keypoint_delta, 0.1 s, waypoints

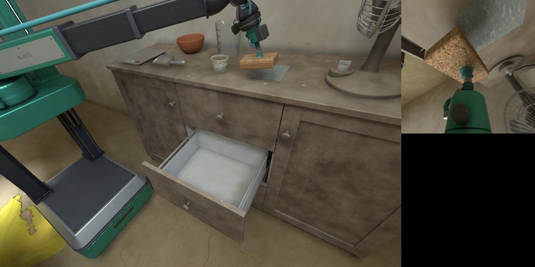R 176 226 629, 36 92 -14, 75 -20 63, 0. Camera 773, -7 64 76, 99 11 0

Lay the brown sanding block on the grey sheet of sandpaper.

R547501551497501498497501498
